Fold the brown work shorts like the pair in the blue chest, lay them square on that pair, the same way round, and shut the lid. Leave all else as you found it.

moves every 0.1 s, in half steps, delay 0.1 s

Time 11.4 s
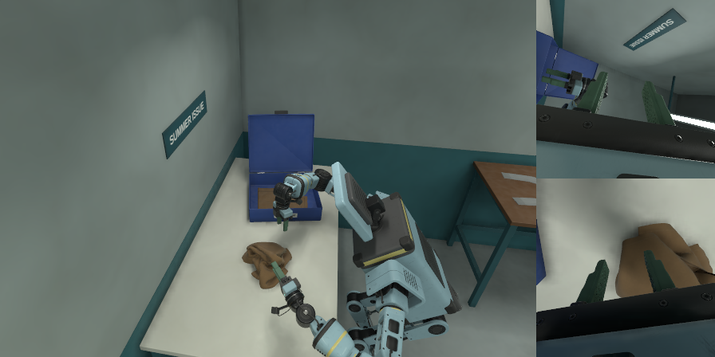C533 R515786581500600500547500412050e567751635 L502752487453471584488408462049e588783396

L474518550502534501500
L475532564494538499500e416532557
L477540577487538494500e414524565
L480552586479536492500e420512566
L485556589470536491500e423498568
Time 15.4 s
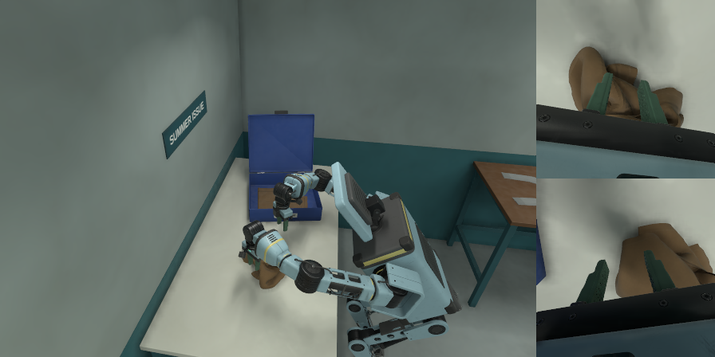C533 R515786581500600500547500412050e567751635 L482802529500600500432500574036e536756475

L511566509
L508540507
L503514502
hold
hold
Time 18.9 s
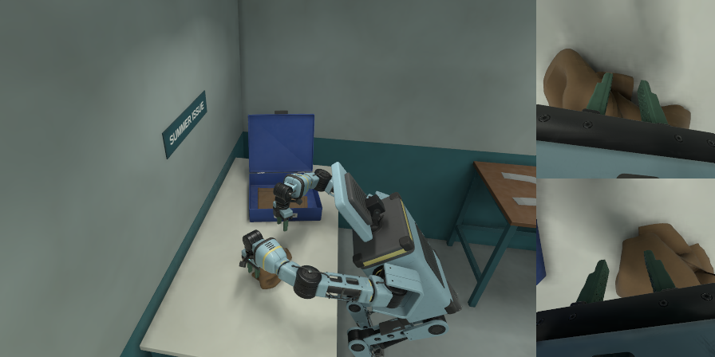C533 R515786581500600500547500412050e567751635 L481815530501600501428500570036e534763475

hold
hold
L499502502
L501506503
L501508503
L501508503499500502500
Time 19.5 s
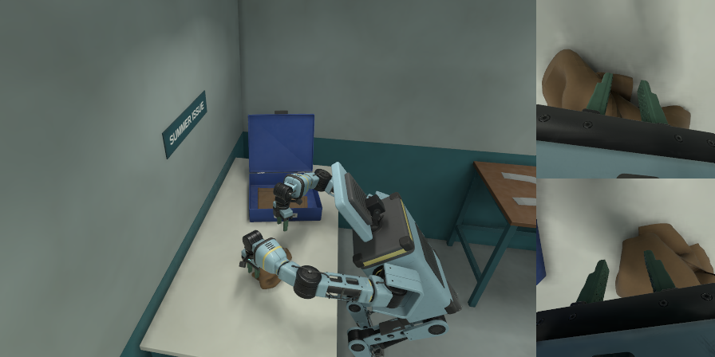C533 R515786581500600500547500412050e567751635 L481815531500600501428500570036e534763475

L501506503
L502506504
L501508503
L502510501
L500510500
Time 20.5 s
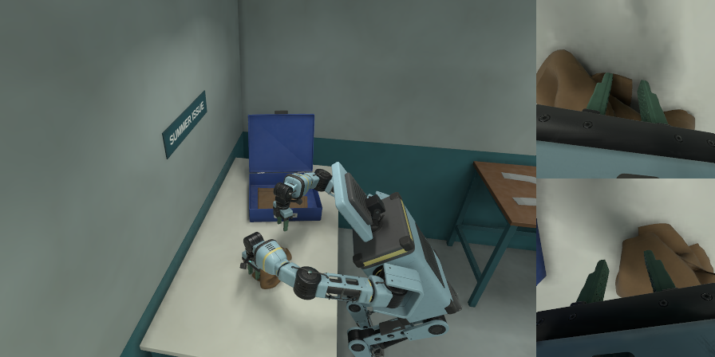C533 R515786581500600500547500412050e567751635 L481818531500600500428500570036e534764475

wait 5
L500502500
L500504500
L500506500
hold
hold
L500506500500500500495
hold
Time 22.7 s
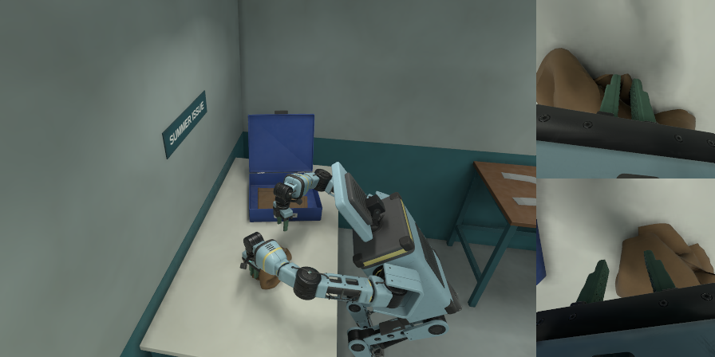C533 R515786581500600500547500412050e567751635 L481818531500600500428500570010e534764475

L497506501500500500497
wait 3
L500508500
hold
hold
L499506502
hold
hold
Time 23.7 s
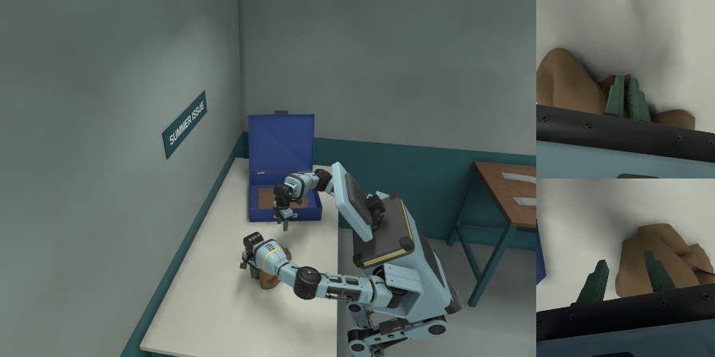C533 R515786581500600500547500412050e567751635 L481818531500600500428500570007e534765476

hold
hold
hold
L500508500
hold
L500506500
hold
hold
hold
hold
hold
L500508500
hold
hold
hold
L500506500
hold
hold
hold
hold
hold
L500508500
hold
hold
hold
L500506500
hold
hold
hold
hold
L500508500
hold
hold
hold
L500506500
hold
hold
hold
hold
L500508500
hold
hold
hold
L500506500
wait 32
L495500497
L492494493
L492488490
L492484490500498500495
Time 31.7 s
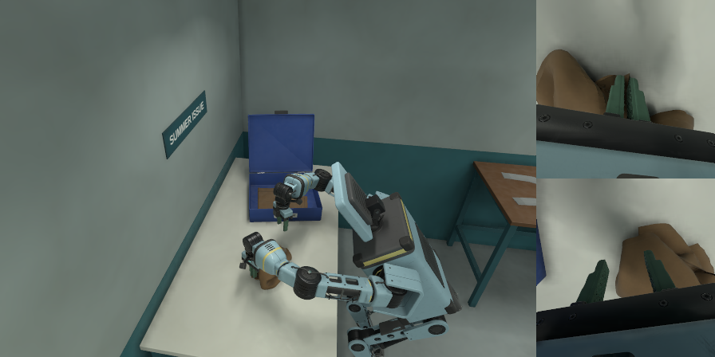C533 R515786581500600500547500412050e567751635 L481818531500600500428500570006e534764476

L489484487500494500500
L488486486500490500500
L489486484500486500500
L489486484499486502500
L489486484499486502500
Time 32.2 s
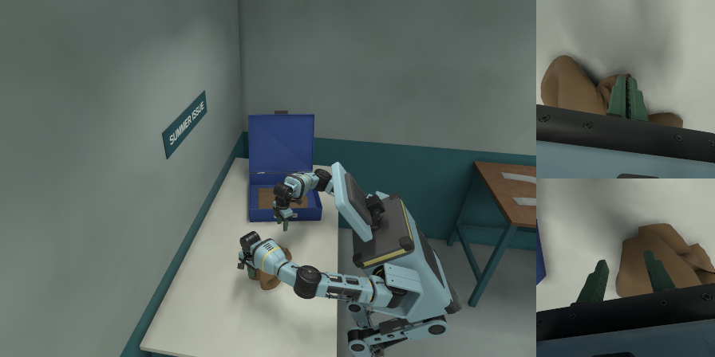C533 R515786581500600500547500412050e567751635 L478814527500600500424500565003e534763475

L489488484500486500500
L490488482500486500500
L489488484500486500500
L492492490
hold
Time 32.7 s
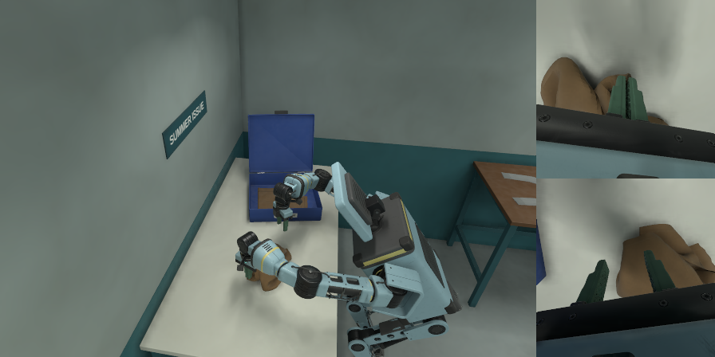C533 R515786581500600500547500412050e567751635 L475810523500600500416500554003e535761474

hold
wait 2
L500500500500498500500
hold
R501502494500504500500
R503504476500516500500
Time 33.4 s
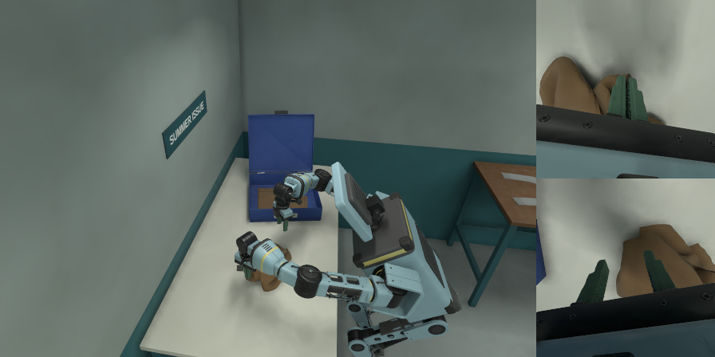C533 R515786581500600500547500412050e567751635 L475810522500600500415500553003e535761474

R504508458500526500497
R506508452500528500500
R505510454500528500500
R505510454500530500500
R505508454500530500500
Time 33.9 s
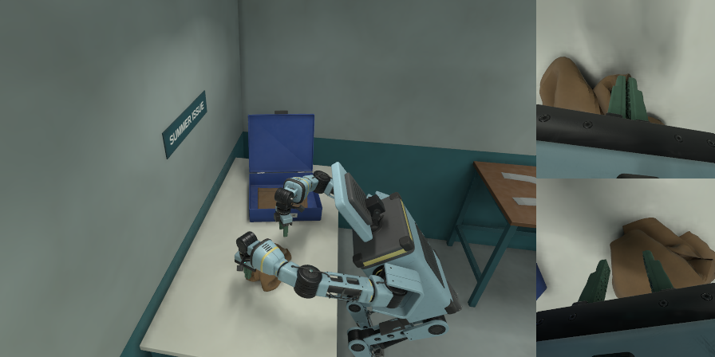C533 R516788572500600500527500404047e565751629 L475810522500600500415500553003e535761474

R505508454500530500500
R505508454500528500497
R506508455500528500500
R506508455500530500495
R505508454500530500500
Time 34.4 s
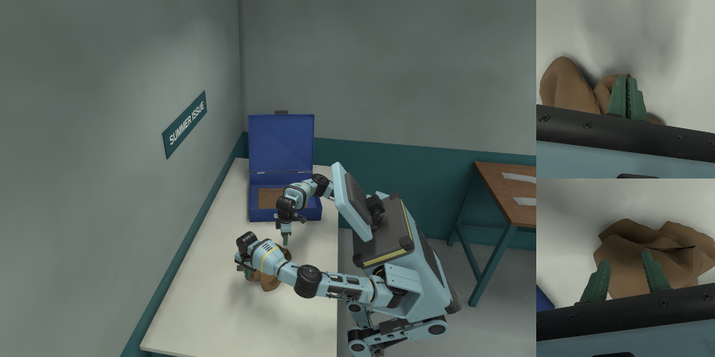C533 R518790559500600500500500400044e562751621 L475810522500600500415500553003e535761474

R505510454500528500500
R505510454500528500500
R505510454500530500500e496492465
R505508454500530500500
R504514458500526500497
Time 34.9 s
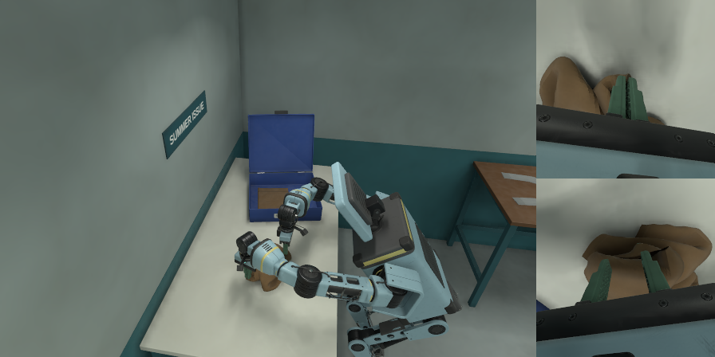C533 R519793547500600500473500404042e560750611 L475810522500600500415500553003e535761474

R503532469500522500497
R498546476500520500500 L500500500
R499550478500520500500
R499550478500518500500
R498550480499518502500
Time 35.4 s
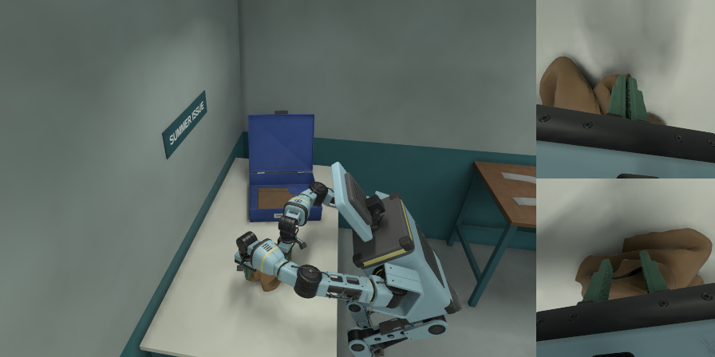C533 R519801538501600500453500412039e558753605 L475810522500600500415500553003e535761474

R497542482499516502500
R499524490
R499506497500502500500
hold
hold
R498512503
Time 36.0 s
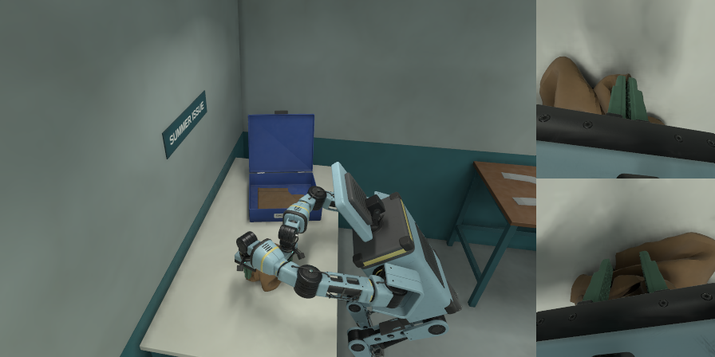C533 R519810535500600500444500417039e557757602 L475810522500600500415500553003e535761474

R498522508
R498528508
R498526508
R498518503
hold
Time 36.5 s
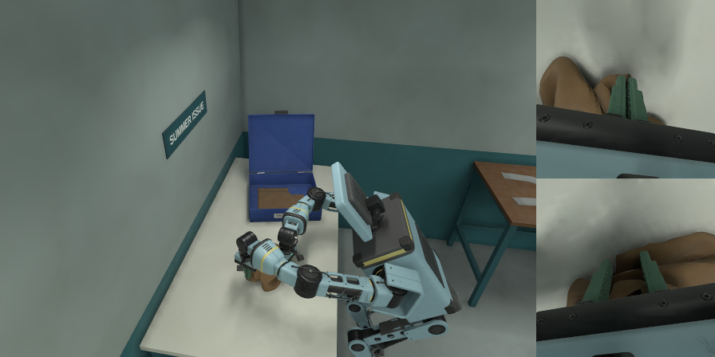C533 R519815536500600500444500417039e557760604 L475810522500600500415500553003e535761474

hold
hold
R500502500
R500506500
R500510500
R500510500
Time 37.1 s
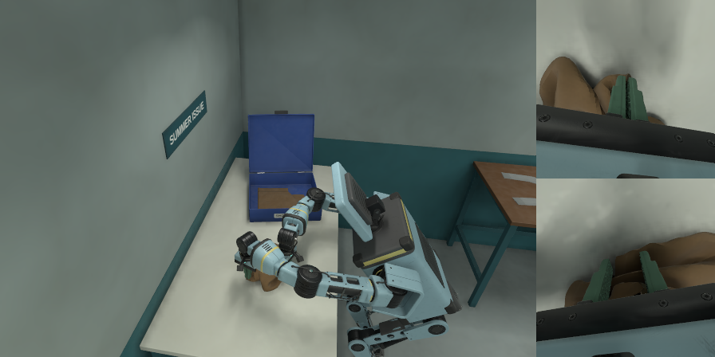C533 R518817537500600500444500417039e556761604 L475810522500600500415500553003e535761474

R500508500
R500508500502500501500
R500510500
R501510498
R500500500
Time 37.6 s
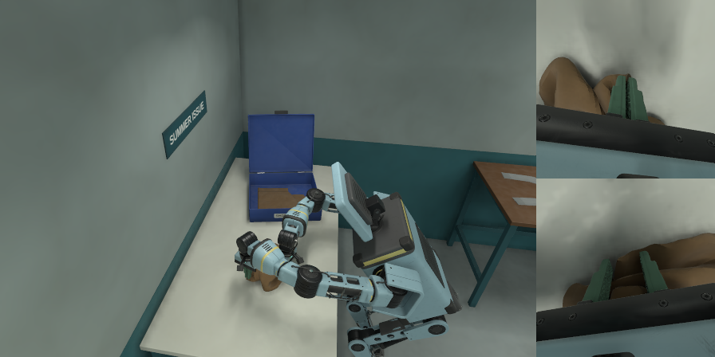C533 R518818536499600500444500417039e556762604 L475810522500600500415500553003e535761474

hold
hold
hold
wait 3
R502502501
R502504501
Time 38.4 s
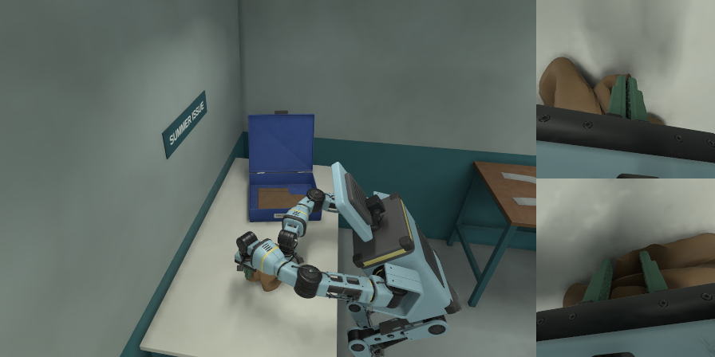C533 R518818536499600500444500417039e556762604 L475810522500600500415500553003e535761474

R500506500
R500506500501500498495
hold
hold
hold
R502506501500500500494
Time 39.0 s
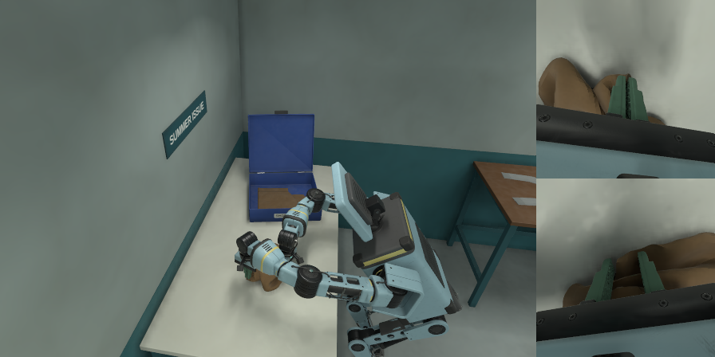C533 R518818536499600500444500417034e556762604 L475810522500600500415500553003e535761474

hold
R502506501501500498494
hold
R500506500501500498494
hold
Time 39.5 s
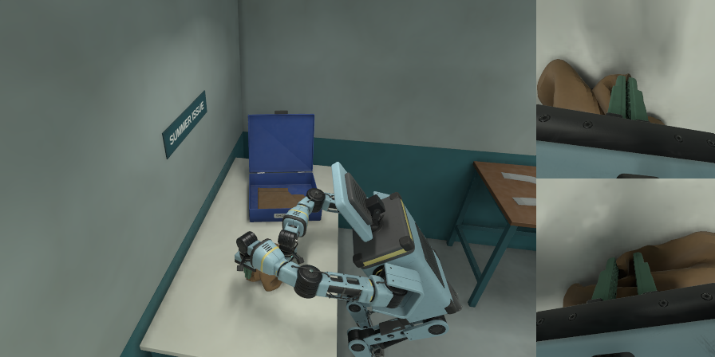C533 R518818536499600500444500417023e556762604 L475810522500600500415500553003e535761474

R501506503501500498494
hold
R501506503501500498495
hold
R500508500501500498495
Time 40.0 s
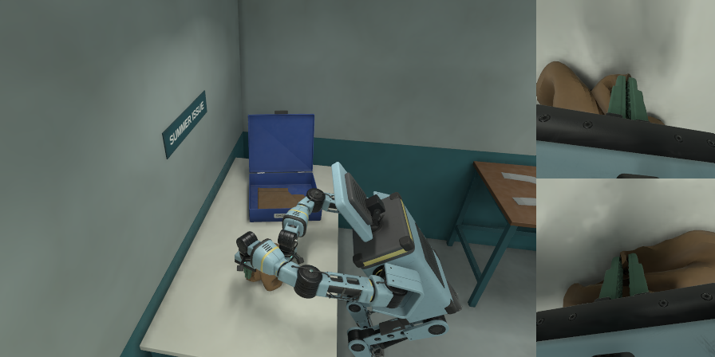C533 R518818536499600500444500417010e556762604 L475810522500600500415500553003e535761474

R500508500501500498495
R501506503
hold
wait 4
R502498504 L501490498500496500500
R506488506 L502480497500494500500
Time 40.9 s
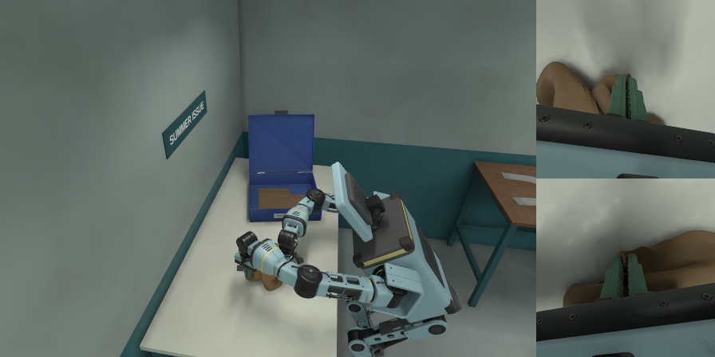C533 R518818536500600500444500417009e556762604 L475810522500600500415500553003e535761474

R506480509 L504474498500492500500
R508476507 L504474498500492500500
R508476507 L504474498500492500500
R508474510 L505476496500492500500
R509470520500498500500 L515474495500490500500
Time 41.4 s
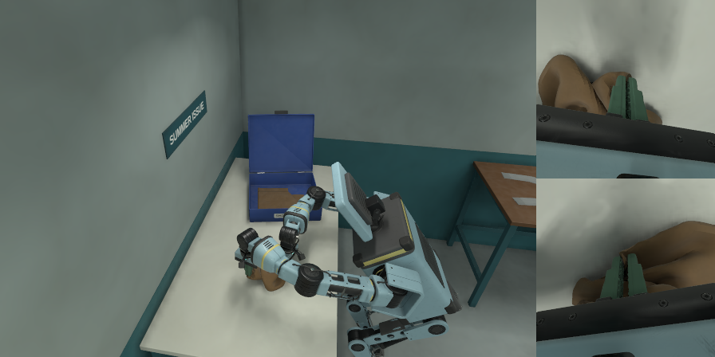C533 R520814538500600501444500417008e557759606 L476804522500600500412500548003e535758474

R510466530500496500500 L524472491501488498500
R510464534500494500500 L530470490501488498500
R511462535500492500500 L531470491500488500500
R511464535501492498500 L531470491500488500500
R511464535501492498500 L532472489500488500500
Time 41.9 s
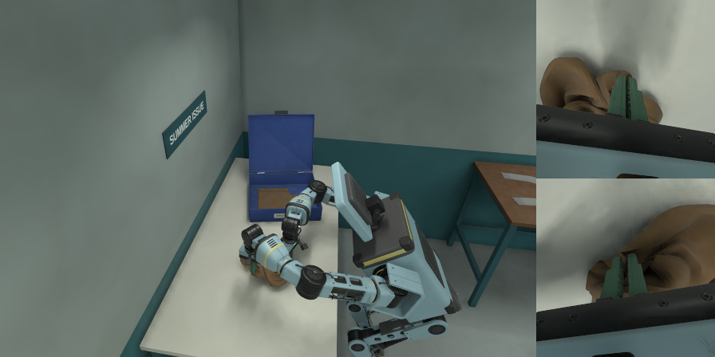C533 R523805545500600500447500415008e559755614 L482797520500600500408500538003e537754467

R511464535500494500500 L531472488500488500500
R511464535500494500500 L530470490500488500500
R511464535500494500500 L531470491501488498500
R510464534500492500500 L531470491501490498500
R510464534500492500500 L530470490500490500500
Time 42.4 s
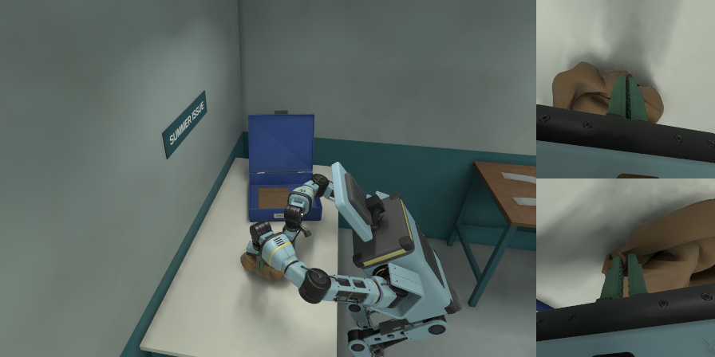C533 R526795555500600500453500412008e562751622 L490789517500600500404499528003e539749459

R511462535501494498500 L530470490500488500500
R511462535501494498500e518482528 L531470491498488499500
R511464535500492500500e520480529 L532472489499488497500
R511464535500492500500 L531470491500488500500
R511462535500494500500 L530470490500488500500
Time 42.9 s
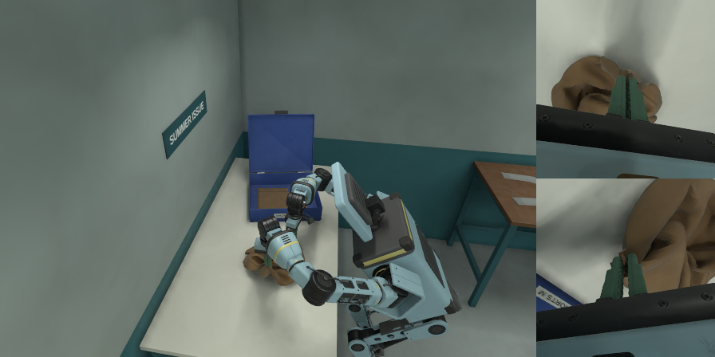C533 R529785564500600500459500409008e567746630 L498781514500600500402500518003e542745454

R508464537501494503500 L525468490501488503500
R507464539501492505500 L521468489503490507500
R506462541503492507500 L520466491503490507500
R505462538503492507500 L520466491503490507500
R504464540503492507500 L520466491503490507500
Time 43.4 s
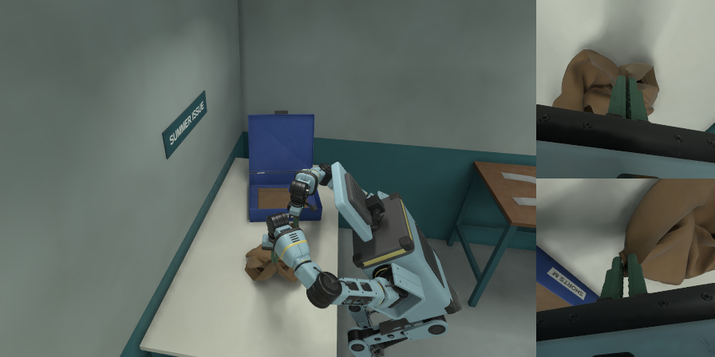C533 R531775574497600501466500406008e572743637 L505773511496600501400496508003e545741448

R504464540502492508500 L521466489502490508500
R506464541504492509500 L521466489502490508500e520476482
R507462539504492509500 L519464488503490507500
R505462538502492508500 L518464490503490507500
R504464540503492507500e526488523 L520466491502490508500
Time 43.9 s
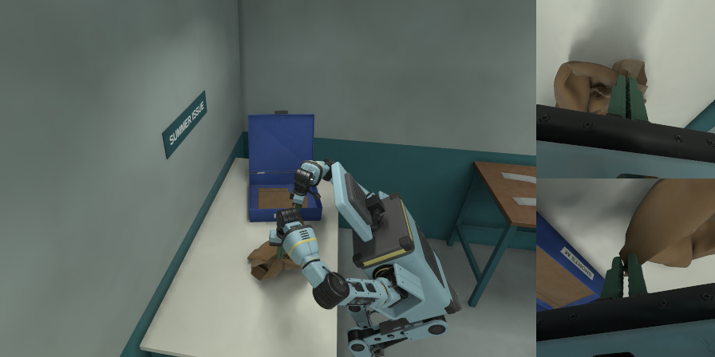C533 R533765585489599503473500404008e578740643 L510764509489599503401489498003e550736443

R504464540503492507500e527486521 L521466489502490508500
R507462539502492508500e525488520 L521466489502490508500
R505462538502492508500e524492519 L521466489503490507500
R503466537503494507500e522494518 L518468490503490507500
R503478523502496504500 L511480493
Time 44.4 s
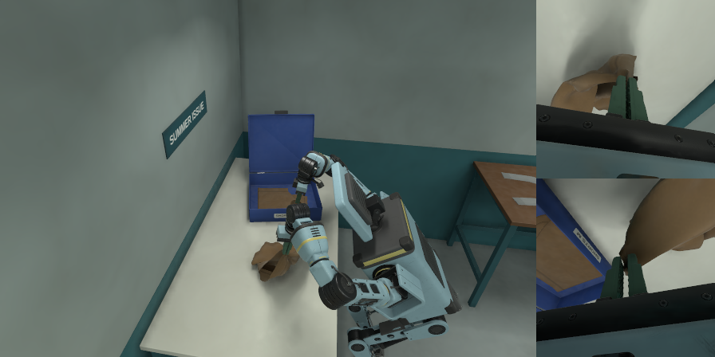C533 R534755596482598504480500402008e585737649 L516755506482598504402482489003e554732440

hold
L498500499500498500500
hold
R500500500
hold
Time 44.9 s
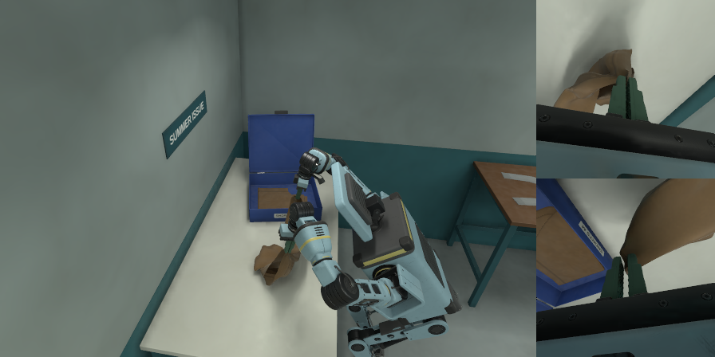C533 R534753598480598505482501402008e586736650 L517752505480598504403481486003e555731439

hold
hold
hold
hold
hold
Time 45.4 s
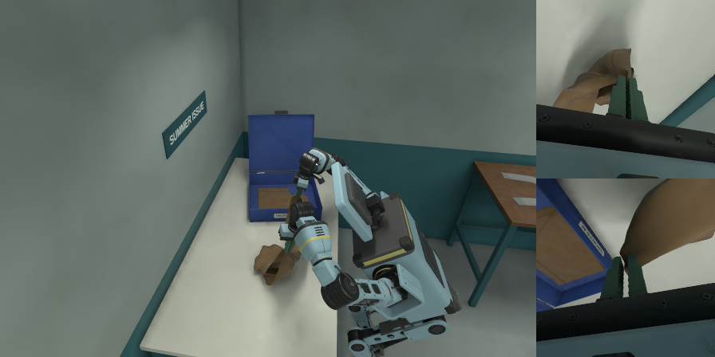C533 R534753598480598505482501402008e586736650 L517752505480598504403481486003e555730439

hold
hold
hold
hold
hold
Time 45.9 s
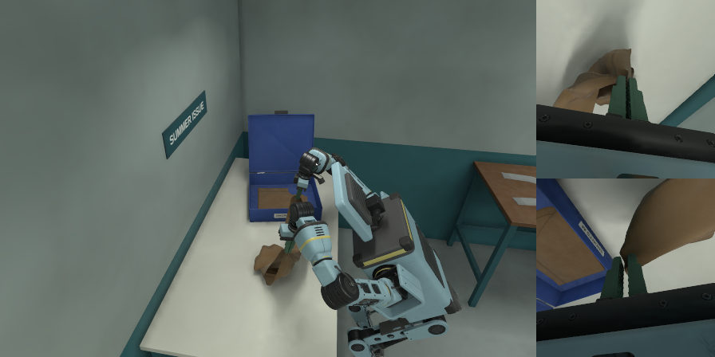C533 R534753598480598504482501402008e586736650 L517752505480598504403481486003e555731439

hold
hold
hold
hold
hold
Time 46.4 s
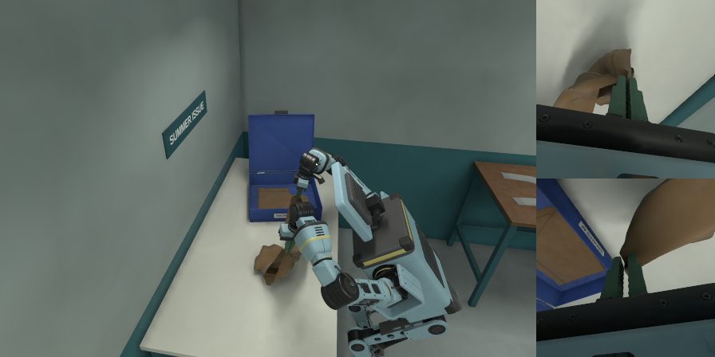C533 R534753598480598504482501402008e586736650 L517752505480598504403481486003e555731439

hold
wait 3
R500496500 L500496500
R500488500e496500500 L502488501e496496502
R503478499499500502500e491498499 L503476499499500502500e496490502
R503470499e492488498 L503468499e496480502
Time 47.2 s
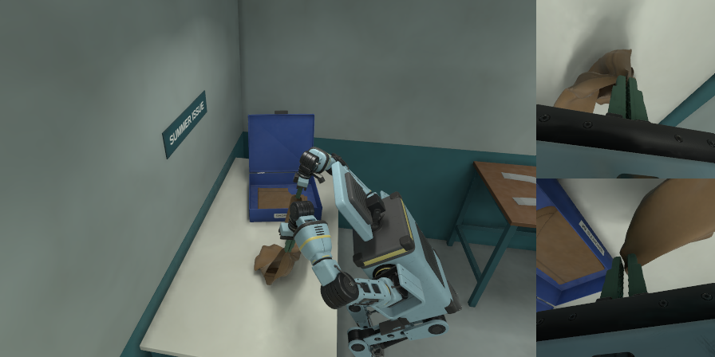C533 R534751598480598504482501402008e586736650 L517750505480598504403480486003e555730439

R502464501e496476495 L502462501e498472503
R500454500e500464493 L500454500e500466504
R500448500e502458492 L501450498e501462505
R500444500e503452490 L501444498e503460507
R500452500e504454493 L500450500e503462507
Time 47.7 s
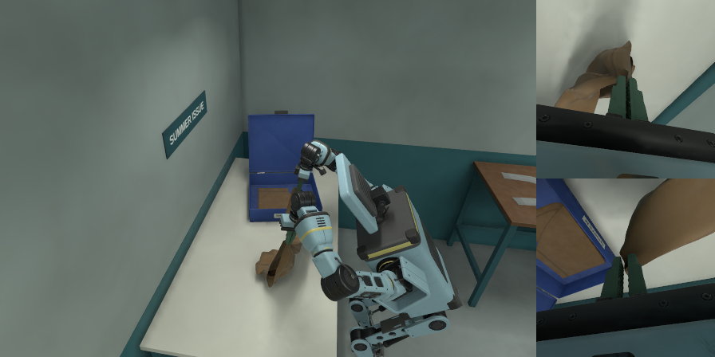C533 R535739598479598504482500402008e585729648 L518738505479598504403480486003e555722440

R500458500e505458496 L500456500e502464504
R500458500e505460496 L500458500e503464502
R500460500e505460496 L500458500502500501500e503464502
R500458500e505460496 L500458500e503464502
R500458500e505460496 L500458500e503462502
